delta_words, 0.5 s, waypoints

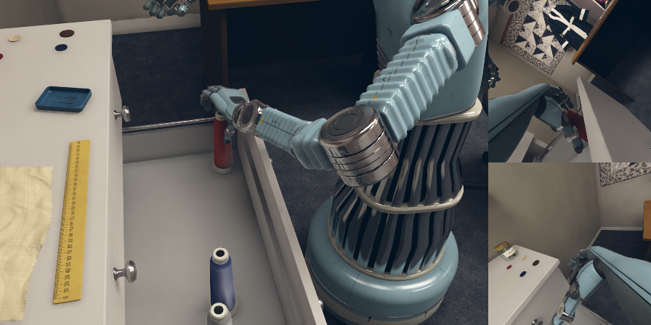R -164 451 960, -52 56 -64, -60 30 74, 108, tips 16 23 126, 25 155 127, 7 155 127, -11 156 122, -28 156 103. L -53 734 932, -33 94 11, 26 21 -94, 80, tips 16 -41 127, 25 -137 127, 7 -138 127, -11 -138 122, -28 -141 106. Camera 887, 0 68 73, 100 0 0

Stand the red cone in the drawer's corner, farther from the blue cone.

R right 0 L right 19 up 84 near 7 tipaway 0 open 1t500500500i500499500m500500500r500500500l500500500
